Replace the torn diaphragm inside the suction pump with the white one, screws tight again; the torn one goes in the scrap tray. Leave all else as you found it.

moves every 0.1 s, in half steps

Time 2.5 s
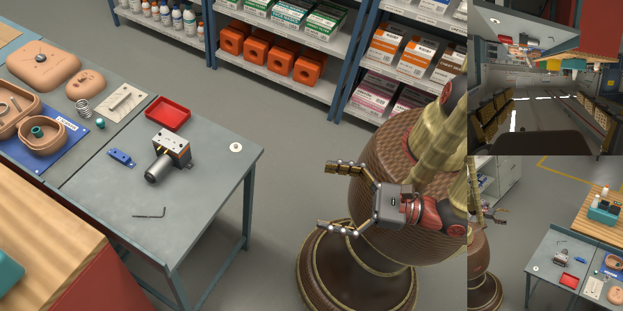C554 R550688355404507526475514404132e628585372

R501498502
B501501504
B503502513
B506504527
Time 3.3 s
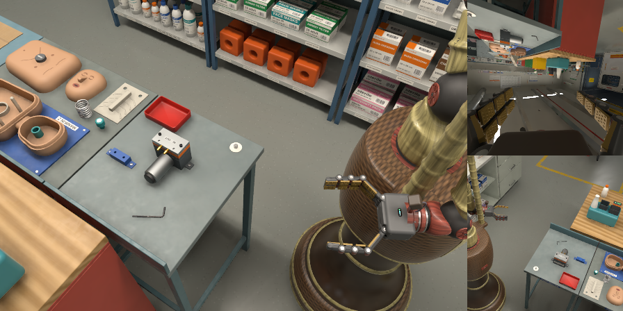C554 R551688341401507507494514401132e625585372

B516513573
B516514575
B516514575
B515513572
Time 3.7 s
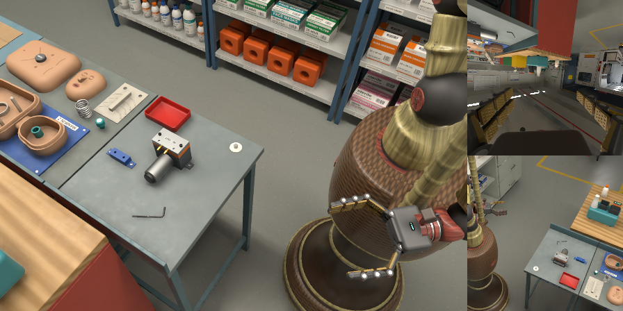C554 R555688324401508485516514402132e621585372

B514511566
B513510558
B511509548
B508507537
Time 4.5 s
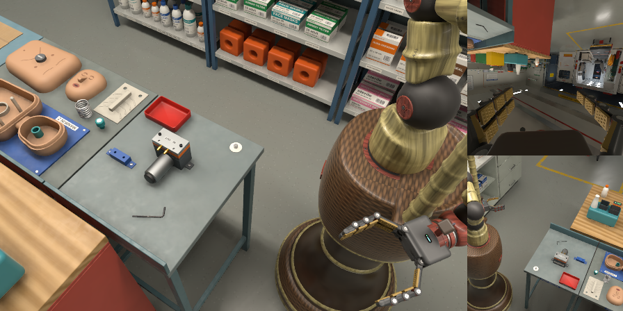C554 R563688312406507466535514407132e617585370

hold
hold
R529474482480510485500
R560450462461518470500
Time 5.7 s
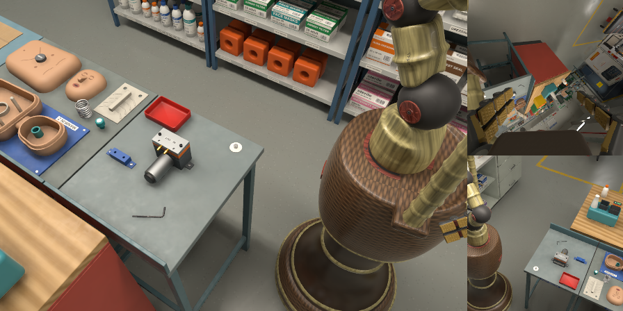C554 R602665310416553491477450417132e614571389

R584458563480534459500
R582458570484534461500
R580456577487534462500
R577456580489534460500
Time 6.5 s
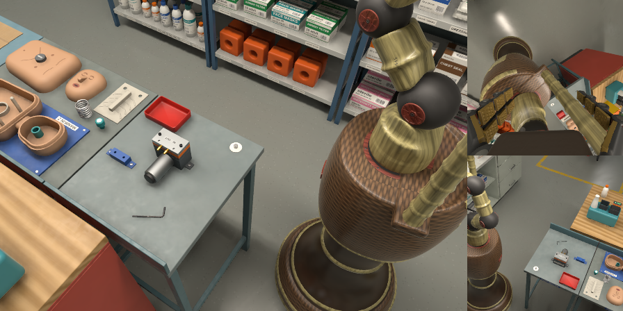C554 R631648341455589510421466449132e595566411

R536448584499536467500
R523448579498536468500
R503448574497538474500
R487450570497538477500
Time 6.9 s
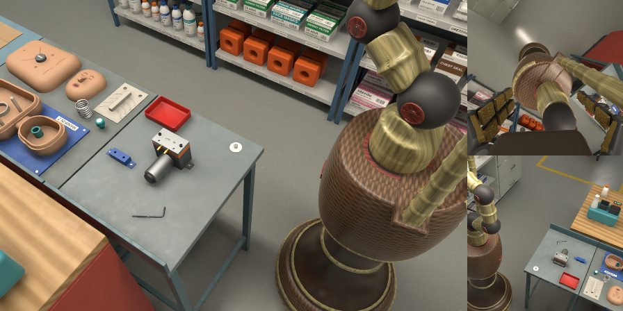C554 R635636359482597516404486477132e583569426

R468452562493540482500
R453456556490540488500
R440460553488542494500
R432464547484544500500
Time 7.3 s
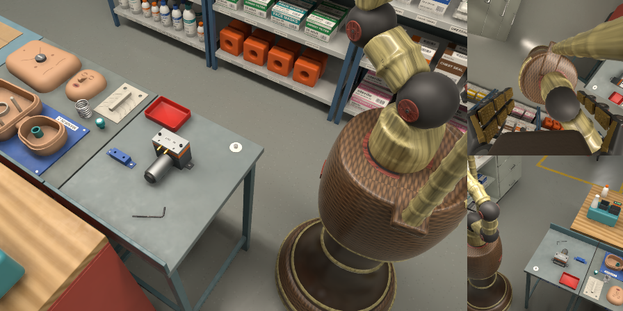C554 R625628369494599512400494503132e578579449

R426470542483546504500
R424474540481548508500
R422478537478550515500
R419480534479552519500
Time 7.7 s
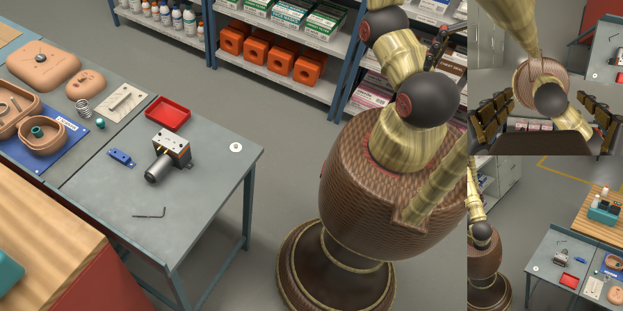C554 R606622378491600497410493543132e588592471

R419480529479552522500
R422480527479554525500
R421480523481554528500
R418480519481554528500
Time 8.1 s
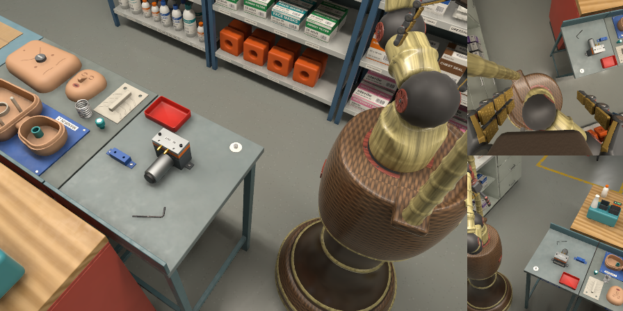C554 R590618384472595489436490576132e606601482

R419480511481552528500
R424480504481550528500
R432480498484542525500
R441482496486534521500
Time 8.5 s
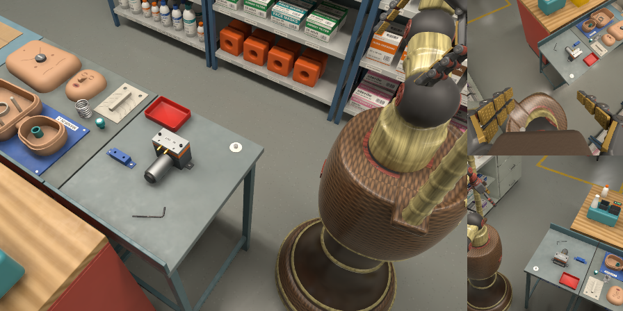C554 R577615385455589490464492593132e634602480

R445484495488530520500
R438484496485532523500
R423484497480536523489
R416482498479538525500
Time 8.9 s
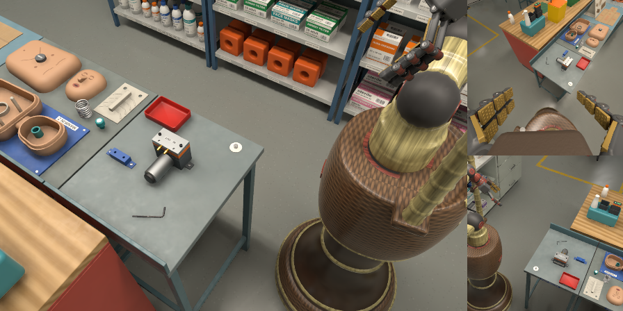C554 R561612384439579494492502600132e660600465

R416482498477540526479
R413486500476538524500
R410490506475536523474
R409496511476534522500
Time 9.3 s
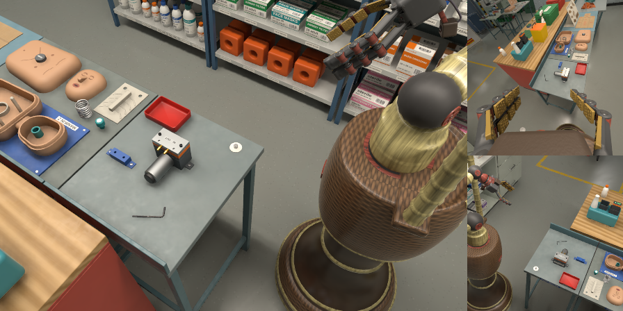C554 R543610384427568500518521596106e675595442

R410502516477534519479
R411510520476534512500
R411520523475534507485
R412534527476534502500
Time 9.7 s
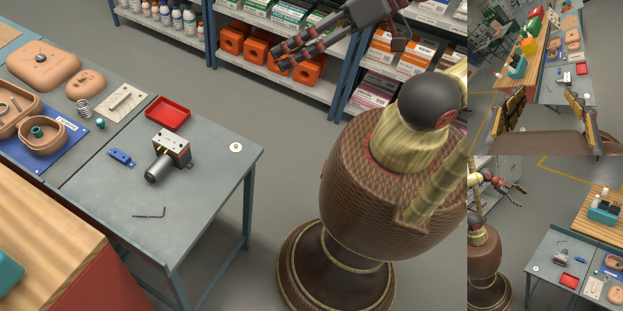C554 R524613388424564507540538583083e675587420

R414546530476536496482
R417558534477536490500
R419568537477536485486
R422578540478538482500
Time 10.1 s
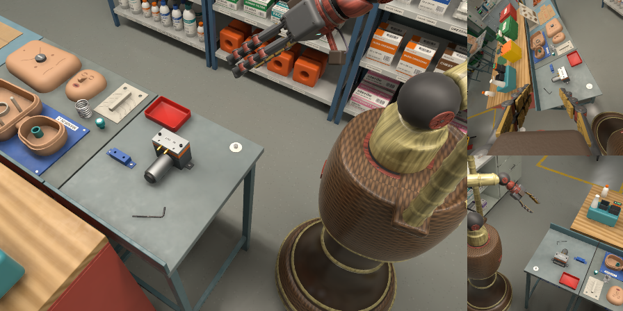C554 R506627395434574515564545562062e658575404

R426588542478540479482
R430594544477542478500
R434600543477542478483
R439604542478542476500
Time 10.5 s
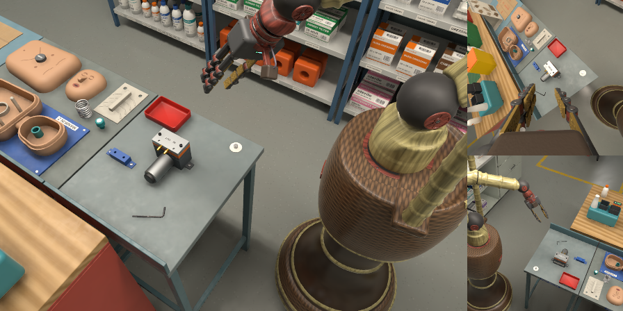C554 R492645402451585518584541535044e629565396

R441606542480542478482
R444610542480544478500
R446612541479544481485
R447614540481544482500
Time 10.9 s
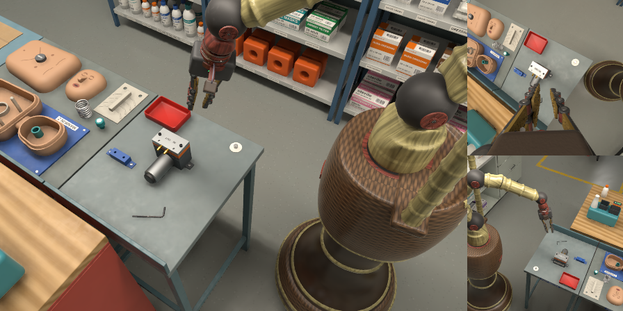C554 R477672412476596516597525496019e596566396

R453616540481544482500
R456618541481544482500
R457618539482544484500
R459618538482544487500
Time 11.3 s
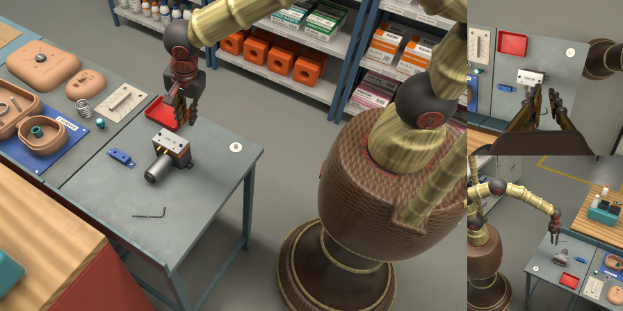C554 R467698420494600507592508462016e566576401

R460618537483544488500
R470600529487534493500
R483572517
R494542505
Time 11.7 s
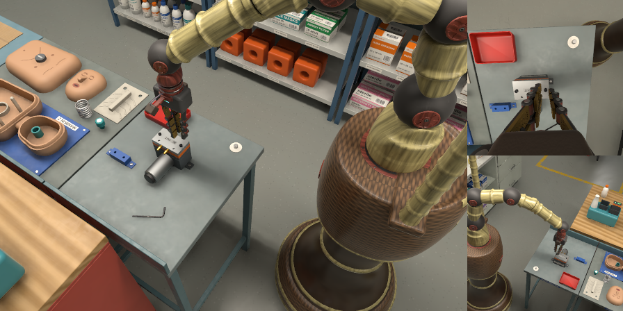C554 R460718425501600500583499445016e548589408

R502528499501500502500
R502516499
hold
hold
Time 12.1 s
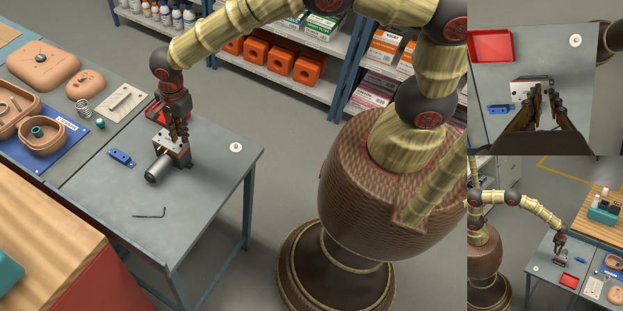C554 R460721425500600500583500445016e546591408

hold
R504496502
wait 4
Re459454510
R504494502
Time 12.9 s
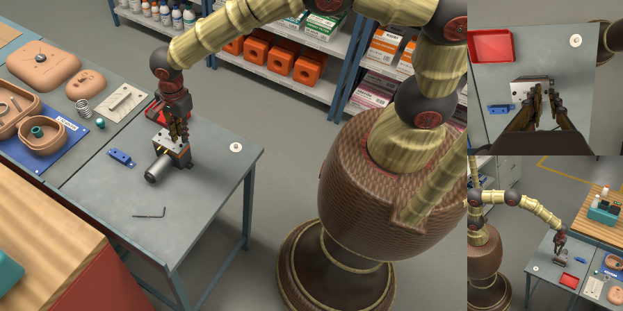C554 R460721425500600500583500445016e546591408

hold
R504494502
hold
R503496500
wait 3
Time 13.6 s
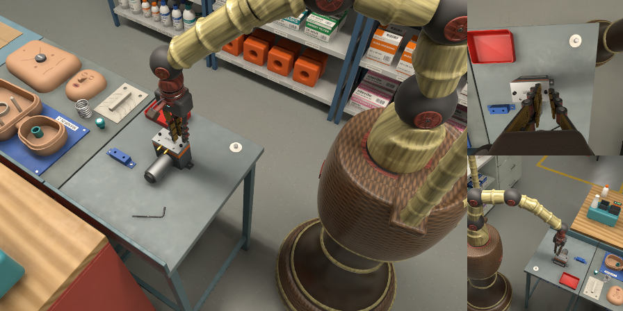C554 R460721425500600500583500445016e546591408

R503504500
R503512497498502501500
R502518496
R502516496501502502500
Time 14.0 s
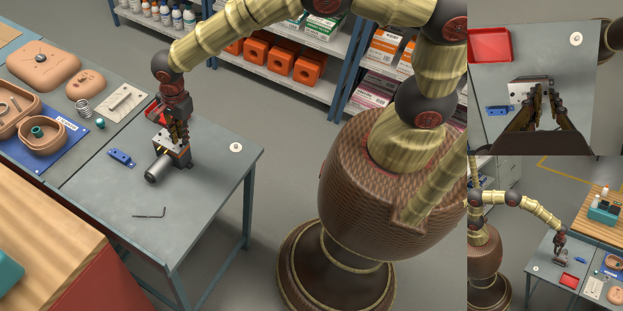C554 R460723424500600500583500444016e545592408

R503508497
R504500499500502500500
hold
hold
hold
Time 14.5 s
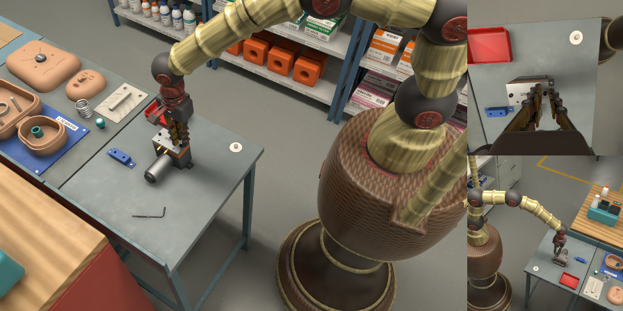C554 R460725424500600500582500443016e545593408

R503500500
R503504500
R503504500
R501504502
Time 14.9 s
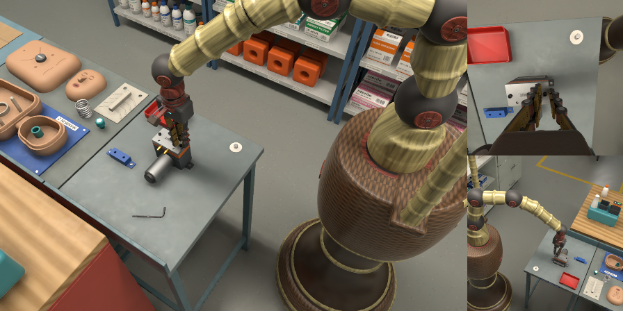C554 R460726424500600500582500443016e544593408

R501502502
R504502502
R503502500
R503496500
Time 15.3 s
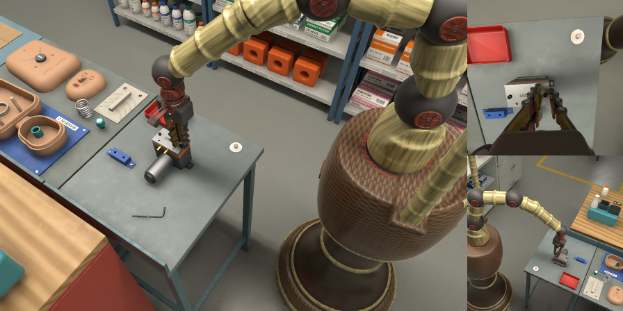C554 R460727424500600500582500443016e544594408

hold
hold
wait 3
R503496500500498500500
R504496502500494500500
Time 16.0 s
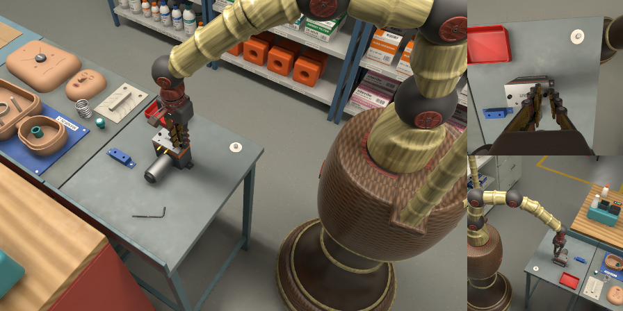C554 R460727424500600500583500444016e544594408

R504496502498490501490
hold
R503496500500498500500
hold
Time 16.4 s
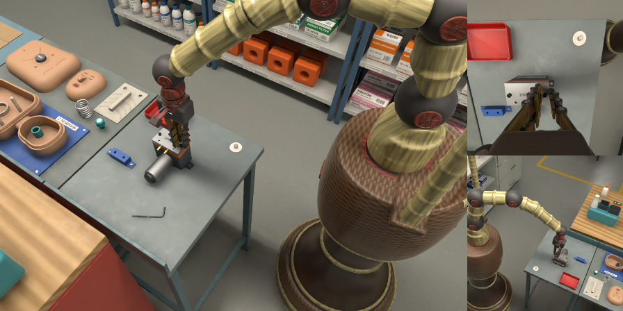C554 R461727424500600500585500447016e544594408

hold
hold
hold
hold
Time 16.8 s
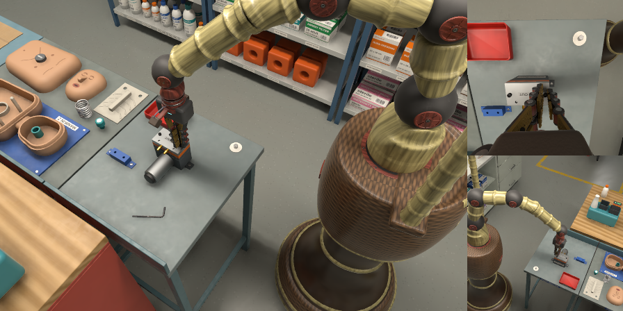C554 R460727424500600500585500447008e544594408

R503496500500492500497
R501496502500450500500
R500496503500408500500
R498496501500386500500
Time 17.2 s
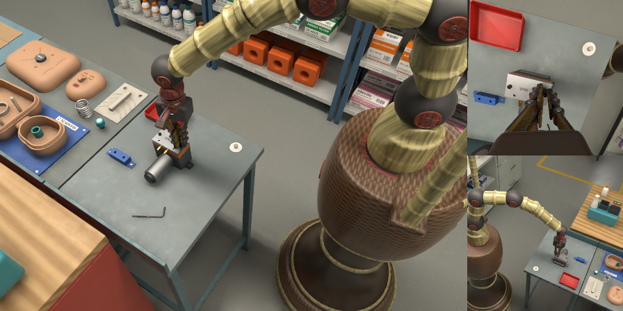C554 R460727424500600500595500470008e543594408

R497496500500382500500
R499496498500382500500
R497496497500382500500
R499496496500382500500
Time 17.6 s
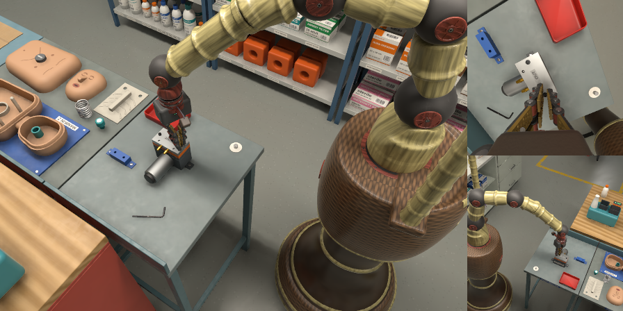C554 R459727424500600500578500563008e542594408

R501496494500382500500
R502496493500382500500
R503496495500382500500
R505496493500382500500
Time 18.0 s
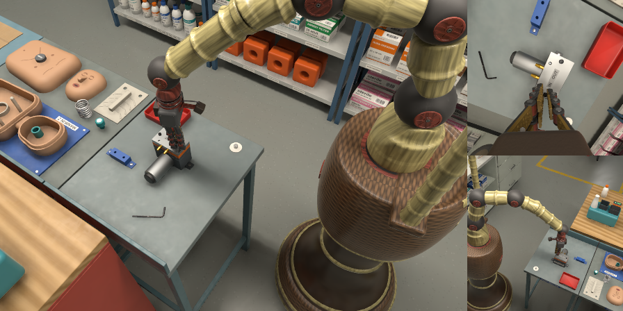C554 R458727423500600500512500599008e542593408

R505496493500382500500
R508496494500382500500
R509496495499384498500
R510496497499384498500
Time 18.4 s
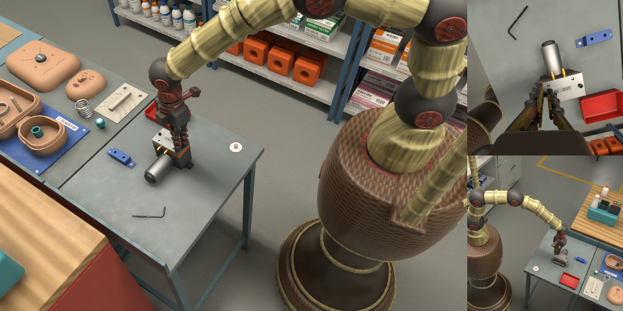C554 R459727421500600500424500565008e542592407

R510496497500382500500
R512496498500382500500
R510496500500382500500
R511496501500382500500
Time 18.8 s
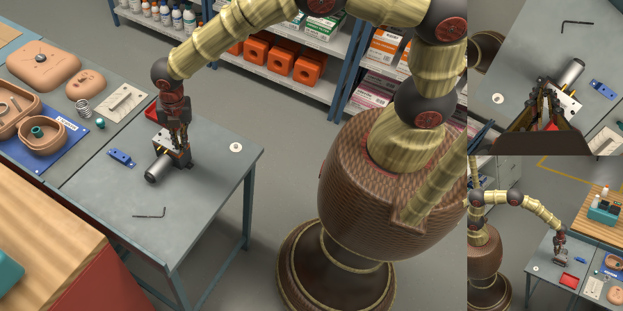C554 R460727421499600500402499482008e542591407

R510496502502382499500
R509496505502384499500
R508498504500392500508
R508498504500430500500
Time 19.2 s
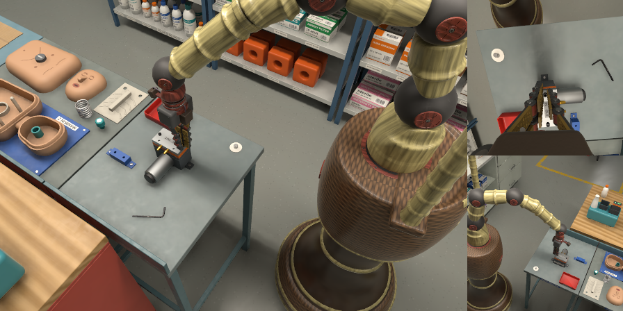C554 R461727422499600500449499414008e543590408

Re504530499
Re504532499
R501496502
hold
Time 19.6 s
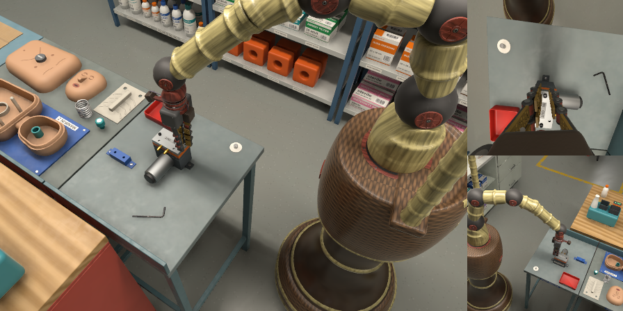C554 R461727422500600500459500409016e544592407

R501496502500508500500
R502496499500548500500
R500496497500592500500
R497496497498612501500
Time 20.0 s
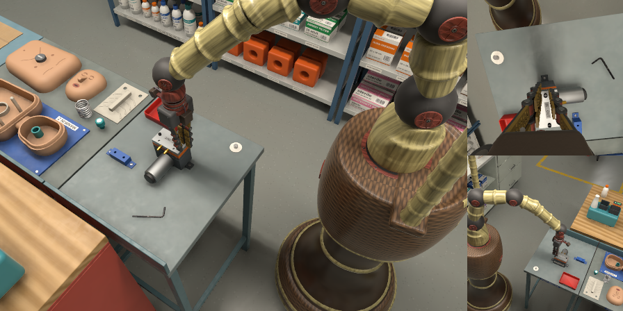C554 R461727422500600500430500429016e543592407

R497496497498616501500
R497496500500618500500
R497496500500618500500
R496496501498616501500
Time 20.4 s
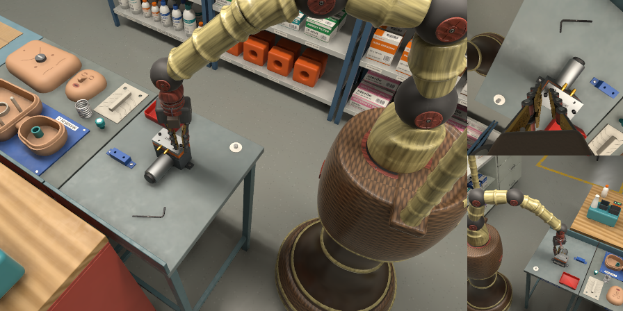C554 R460727421500600500400500508016e542592407

R497496503498616501500
R498496504499616498500
R499496506499616498500
R499496506500618500500
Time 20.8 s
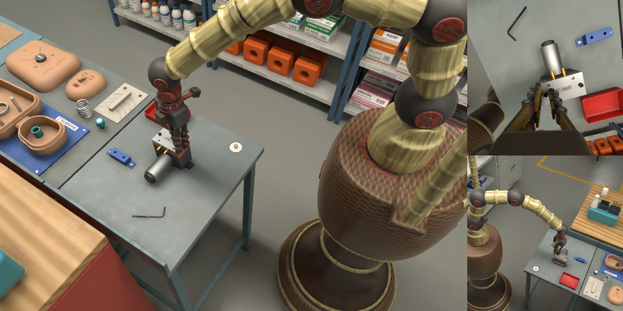C554 R458727422500600500441500581016e541592408

R501498507500618500500
R502496506500616500500
R503496507498616501500
R505496506498616501500
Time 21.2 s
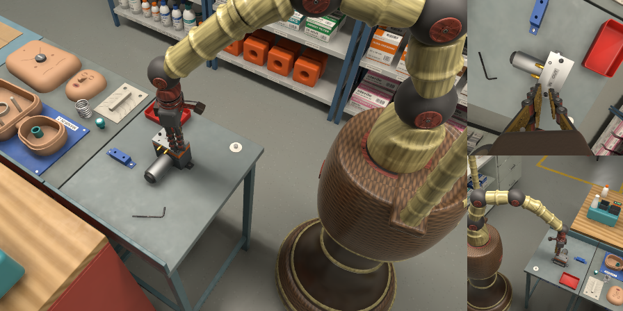C554 R458727423500600500525500597016e540592408

R505496506500618500500
R505496506500618500500
R507496505500616500500
R510496502500616500500
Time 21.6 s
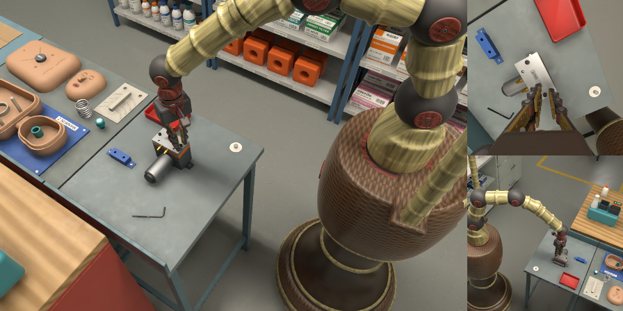C554 R459727424500600500590500543016e541591409

R508496501500616500500
R510496500498616501500
R508496501498616501491
R509496498500618500500
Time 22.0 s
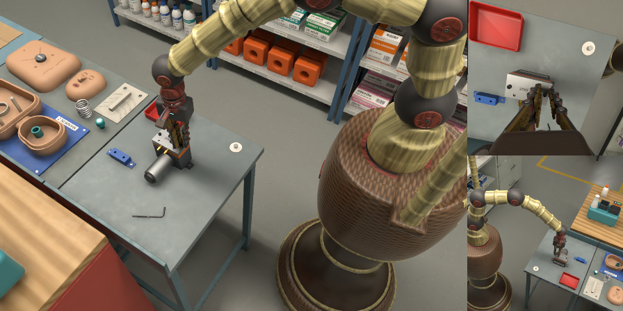C554 R460727424500600500591500459016e541590409

R507498497500610500500
R506498498500568500500
R503496500500524500500
hold
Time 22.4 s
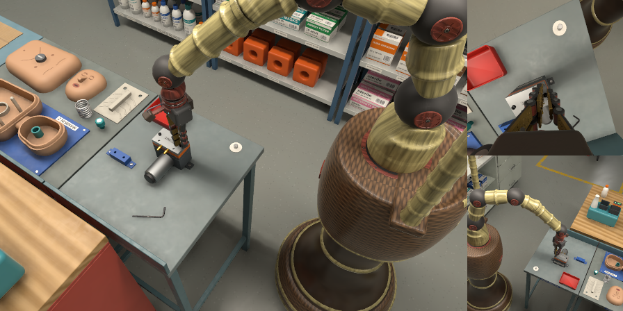C554 R461727424500600500558500419008e541589409

hold
R503496500500500500497
hold
hold
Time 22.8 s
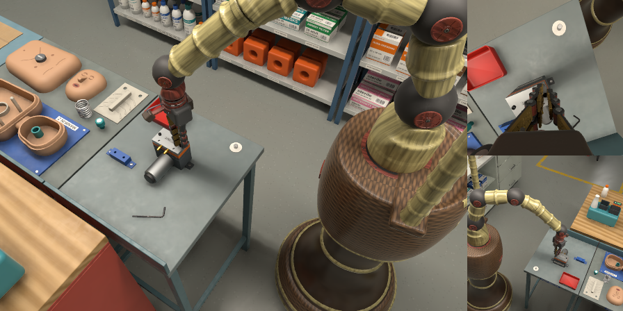C554 R461727424500600500558500419008e541589408

R501496502498450501500
R500496503500402500500
R498496504500384500500
R498496501500384500500
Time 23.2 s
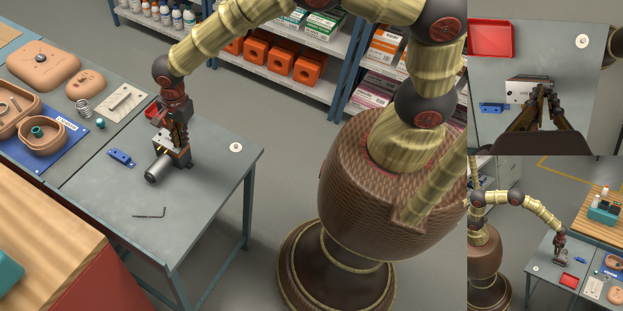C554 R460727424500600500593500463008e541590409

R497496500500384500500
R499496498500382500500
R497496497500382500500
R499496496500384500500
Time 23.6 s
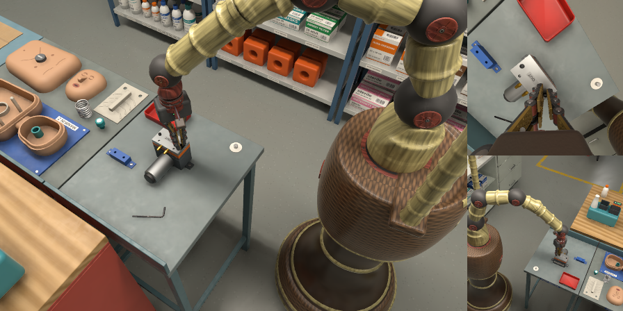C554 R459727424500600500588500547008e540590409

R501496494500384500500
R501496494500382500500
R502496493500382500500
R505496493500384500500
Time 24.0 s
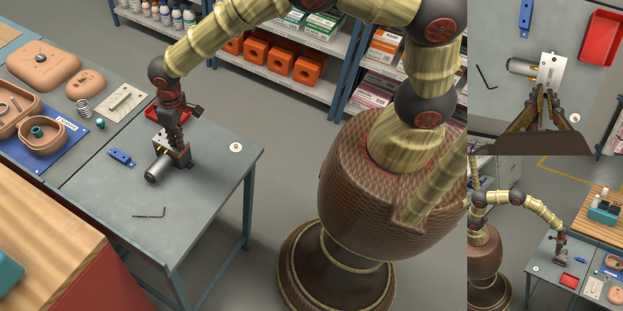C554 R458727423500600500520500598008e539590408

R505496493500384500500
R508496494499384498500
R508496494499382498500
R509496495500382500500
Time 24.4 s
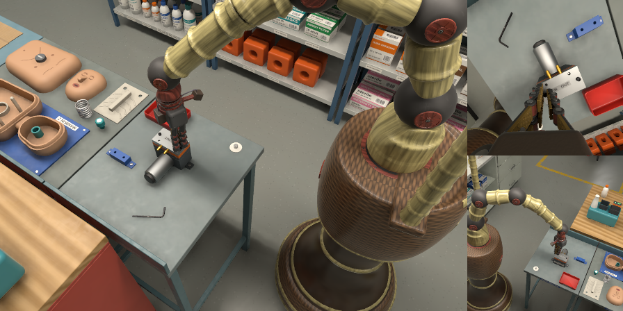C554 R458726422500600500438500578008e539589408

R510496497500384500500
R512496498500384500500
R512496498500384500500
R511496501502384499500
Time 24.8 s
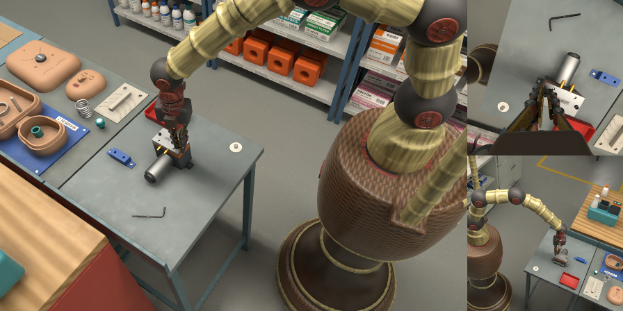C554 R459726421499600500400499503008e540588408

R510496502502384499500
R511496504502384499500
R509496505500384500500
R508496507500390500508
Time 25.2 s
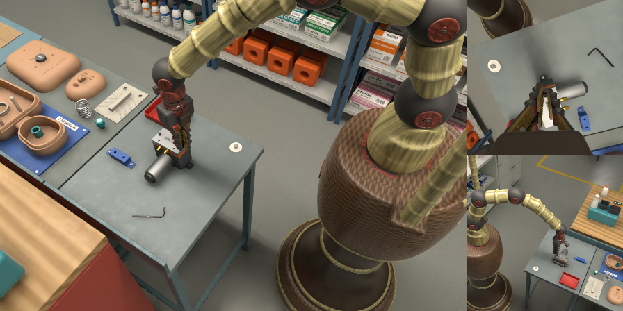C554 R461726422499600500433499426008e540587408

R505498503500430500500
hold
hold
hold
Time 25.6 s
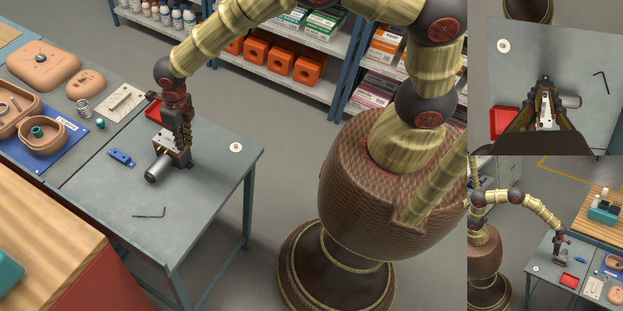C554 R461727422499600499459499409016e540587408

R501496502500500500500
R504494502500508500500
R503496500500548500500
R500496497500592500500
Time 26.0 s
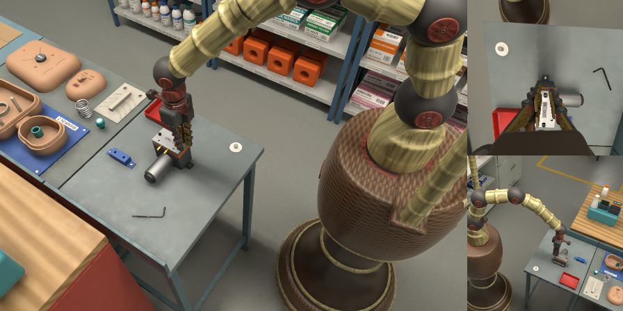C554 R461726422500600500446499416016e540587408

R497496497500612500500
R497496497500616500500
R496496498500618500500
R497496500498618501500
